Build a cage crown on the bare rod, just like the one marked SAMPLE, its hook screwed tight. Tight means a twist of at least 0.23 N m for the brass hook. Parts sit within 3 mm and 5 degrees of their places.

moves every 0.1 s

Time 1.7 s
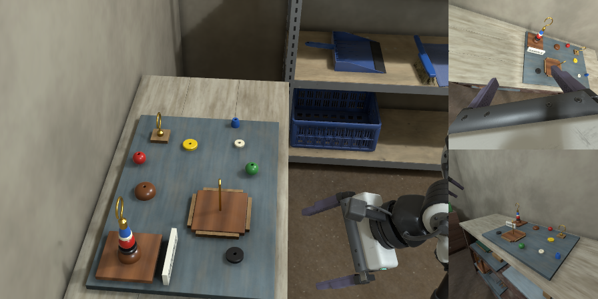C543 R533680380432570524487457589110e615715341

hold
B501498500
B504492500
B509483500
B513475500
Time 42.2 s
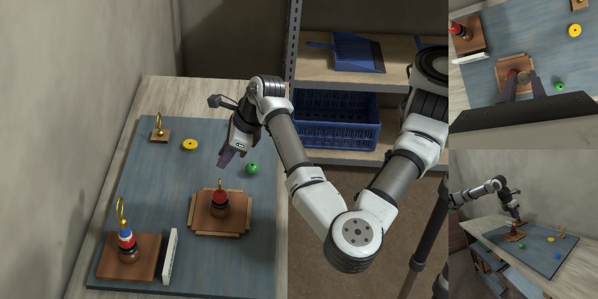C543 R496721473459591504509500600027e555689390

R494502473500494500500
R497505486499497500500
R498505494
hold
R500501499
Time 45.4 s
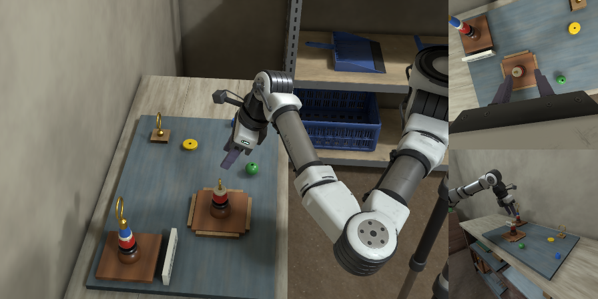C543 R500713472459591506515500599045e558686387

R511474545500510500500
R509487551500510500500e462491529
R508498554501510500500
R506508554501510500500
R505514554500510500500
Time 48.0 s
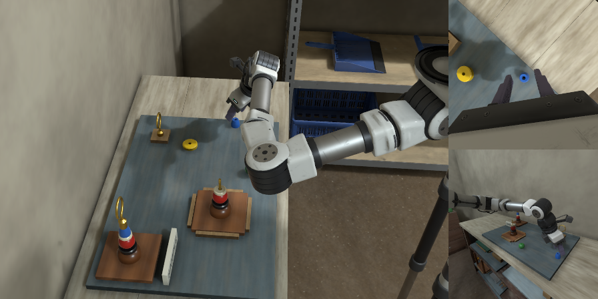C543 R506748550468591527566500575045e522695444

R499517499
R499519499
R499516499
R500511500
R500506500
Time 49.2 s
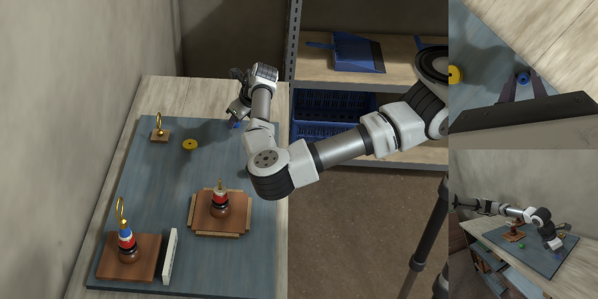C543 R506756550468591528566500575025e523699443

R500500500500500500470
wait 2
R500498500
R500493498
R499487496
R498480487500499500500
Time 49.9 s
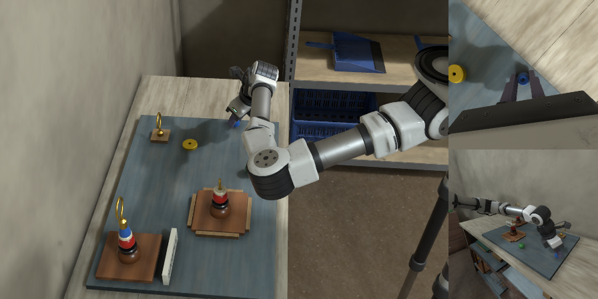C543 R506754549468591528566500575024e523698442

R497474475500495500500
R495471464500491500500
R494471457500489500500
R493473452500488500500
R493475450500488500500e516493462
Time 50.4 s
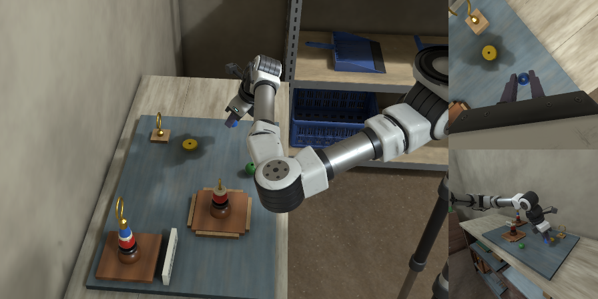C543 R503741534465591524556500583024e526692427

R493477449499487499500
R493479449499487499500
R493481448499487500500
R493481447500487500500
R493482447500487500500
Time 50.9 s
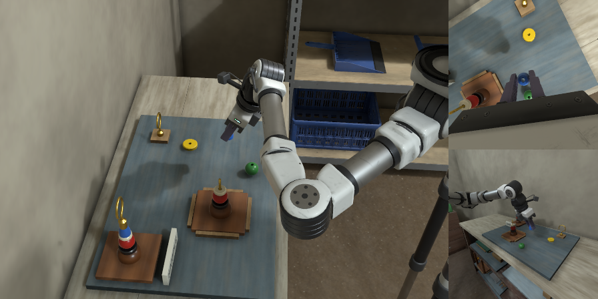C543 R499729505460591515534500594024e537688408

R492483447500488500500
R493485447499488500500
R493487446499487499500
R493490447500487500500
R493493449500489500500
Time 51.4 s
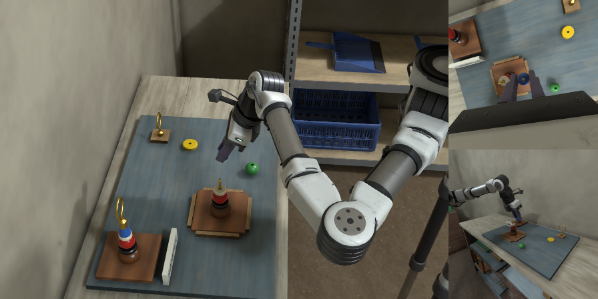C543 R496721477458591505512500599024e552685391

R495498459500491500500
R496503474
R498506488499497500500
R499505495
R500502498
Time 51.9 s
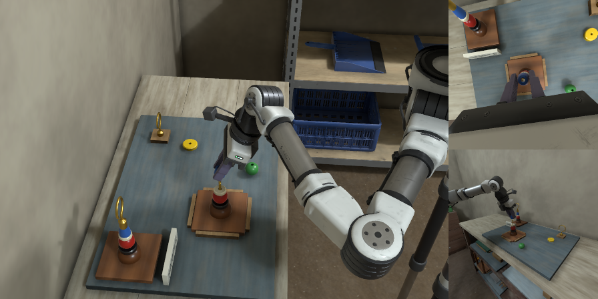C543 R494722465458591501503500600024e560685386

R500501499
hold
hold
hold
R500504500
R500508500
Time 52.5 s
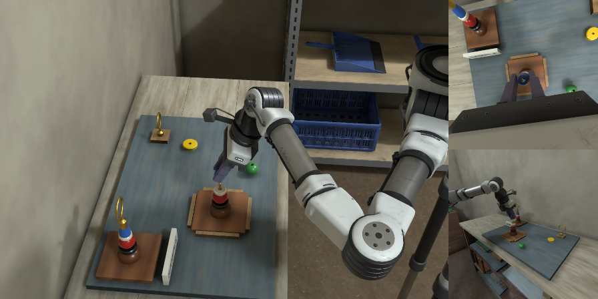C543 R494723465458591501503500600024e561686386

R500511500
R500511500
R500515500
R500519500
R500517500
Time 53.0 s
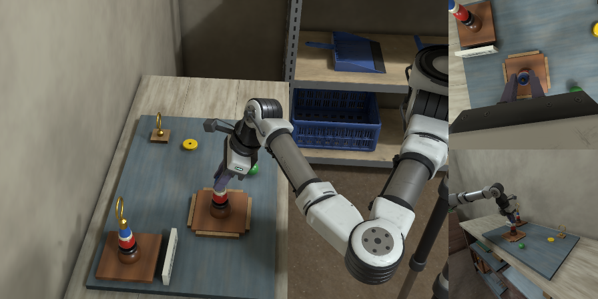C543 R494731465458591501503500600024e562689386

R500511500
R500505500
R500503500501500500515
hold
R500501500500500500500
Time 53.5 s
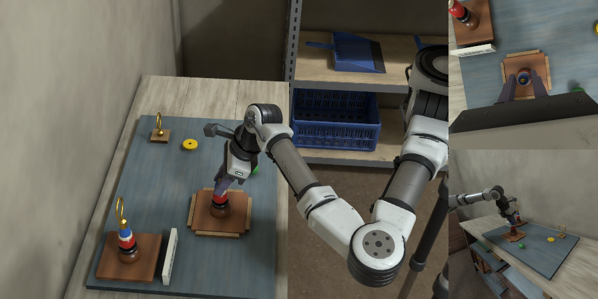C543 R494733465458591502503499600038e563691386

hold
hold
hold
R504492500
R508482501500501500491
R513468506500508498500
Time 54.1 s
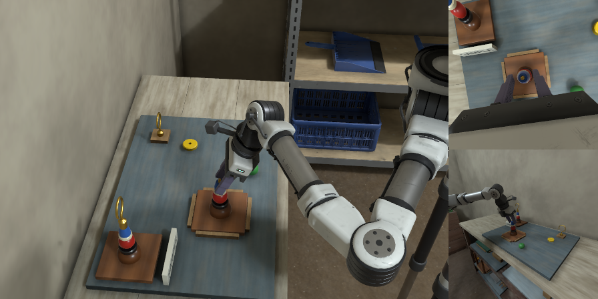C543 R495730465458591502503500600039e563690385

R514458512499516496500
R509454523499522494500e482475506
R501458533498525493500e469476516
R490469543498526493500
R480481548497526494500
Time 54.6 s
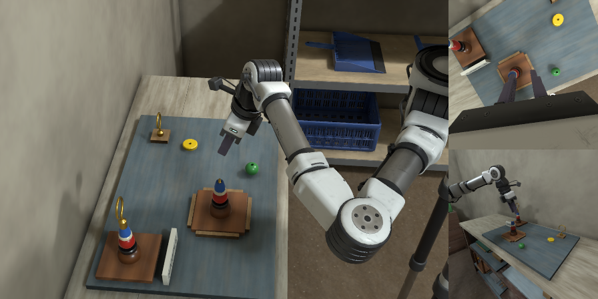C543 R498710478470594513539500592030e552678391

R474492550497526494500
R470499549497526494500
R469506547496526495500
R467510545495526496500
R467514543495526496500
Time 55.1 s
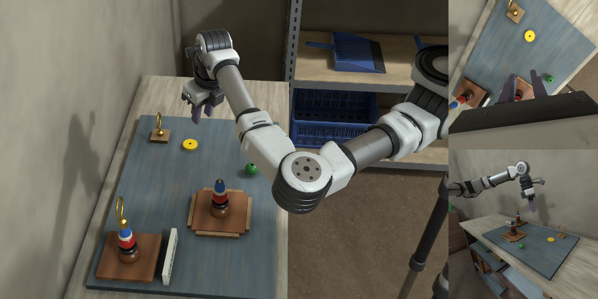C543 R483710502487598516576500565030e530672414

R466516542495526497500
R466519541494525498500
R465521540494525499500
R465524538494526499500
R465525537494526499500
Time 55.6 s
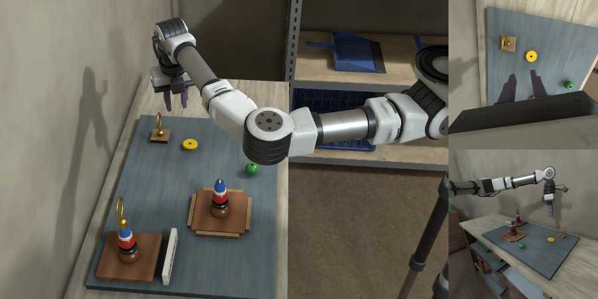C543 R466719523499600509597499524030e518671445

R467528534493525500500
R470528530494522501500
R479524520496515502500
R487518510498508502500
R493511502499503502500
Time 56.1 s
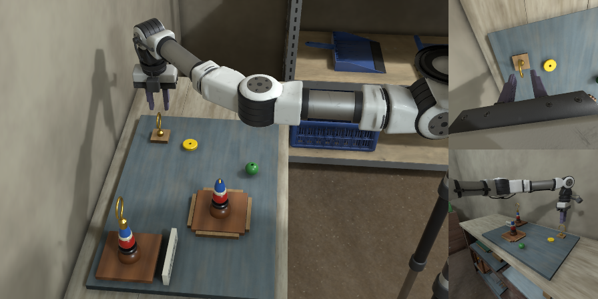C543 R454731536501600501600499492030e517673472

R497505501499501501500
R499502500
hold
hold
hold
hold
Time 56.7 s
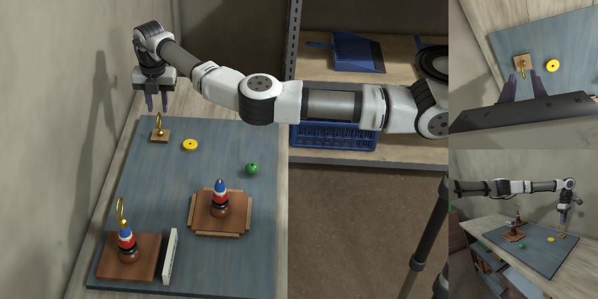C543 R453732537500600500600500491030e517674473

R499509498500501500500
R498519497
R498530497500501500500
R499534499
R500530500
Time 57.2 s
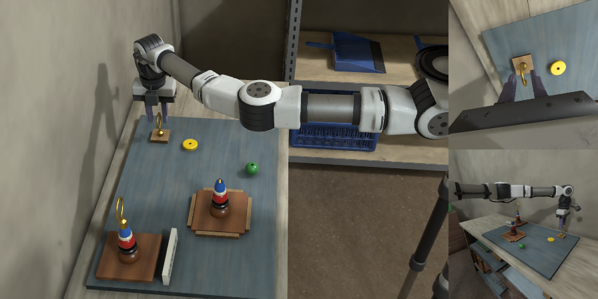C543 R452743536500600500599500489030e518679473

R500519500
R500510500
R500504500
R500502500
R500501500500500500470
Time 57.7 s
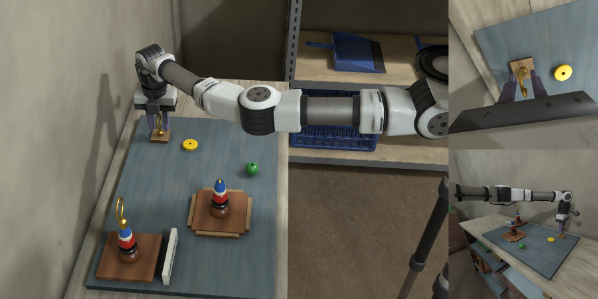C543 R452749536500600500599500489030e518682474

hold
hold
hold
hold
hold
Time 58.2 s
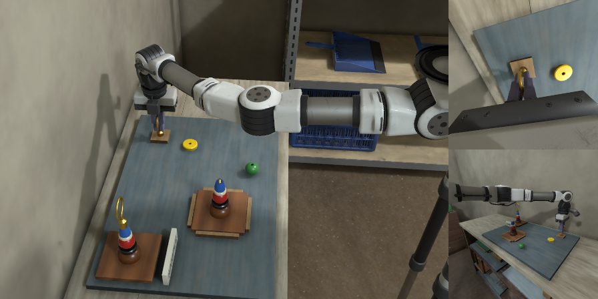C543 R452749536500600500599500489005e518682474

hold
hold
R500493500
R501486500
R505482497500499500500
R510483493500498500500
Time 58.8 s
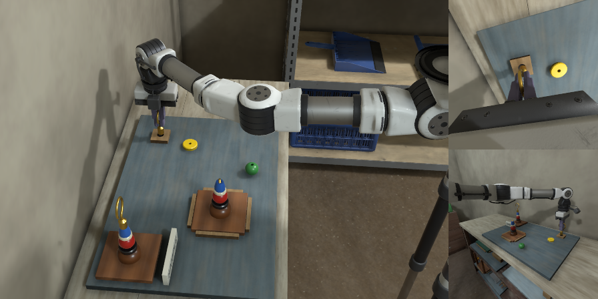C543 R454744535500600500600500490005e517680472

R517479483500495500500e497495464
R523474475500492499500e499495454
R526471467500489499500
R527471464500489499500
R527473461500488499500
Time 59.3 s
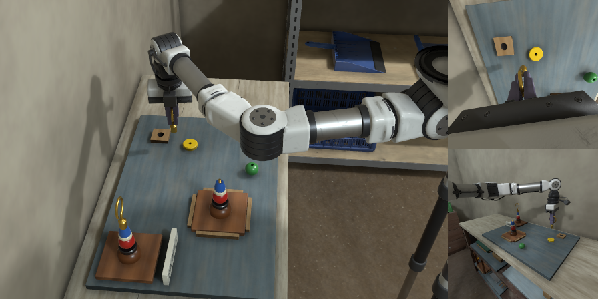C543 R465731521499600500600501506005e517676449

R526474459500488499500
R525475457500488499500
R525476457500488499500
R525477456500488499500
R524478455500488499500
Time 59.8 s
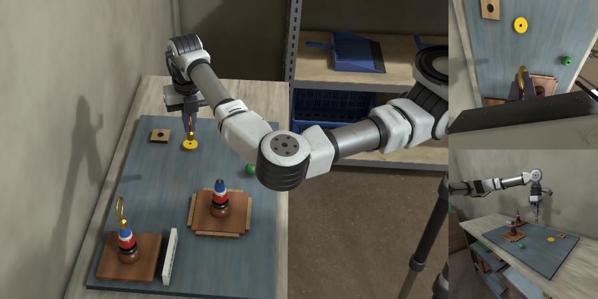C543 R478719499500600500596500527005e525672425

R524479455500489499500
R523480455499488499500e526480459
R523481454499488499500e530476459
R523483453500488499500e532483461
R522488455500489499500e533494463
